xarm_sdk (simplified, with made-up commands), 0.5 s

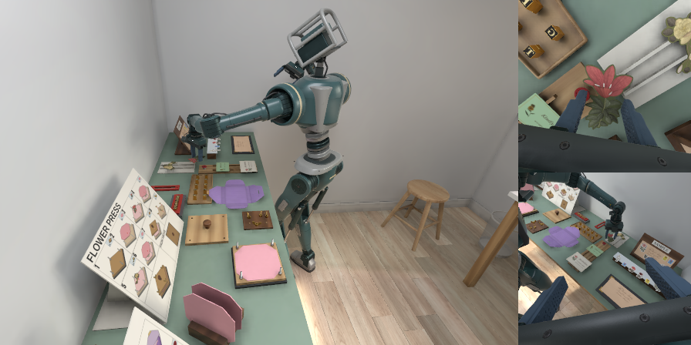R 338 -141 432, 11 87 -47, 92 9 39, 110. L 461 399 72, 0 1 -100, 100 3 0, 49. Base. Camera -647 1142 754, 57 -65 -51, -73 -68 5
right.set_servo_cartesian([337.6, -140.9, 431.7, 140.7, -52.4, 128.7])
right.set_gripper_position(850)
left.set_servo_cartesian([460.5, 398.5, 71.9, -180.0, -0.8, 91.4])
left.set_gripper_position(381)
base.move(0.0, 0.0, 0.0)

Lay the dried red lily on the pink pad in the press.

right.set_servo_cartesian([337.4, -140.9, 431.8, 140.7, -52.4, 128.7])
left.set_servo_cartesian([437.9, 383.1, 76.8, -179.8, -0.5, 69.9])
left.set_gripper_position(375)
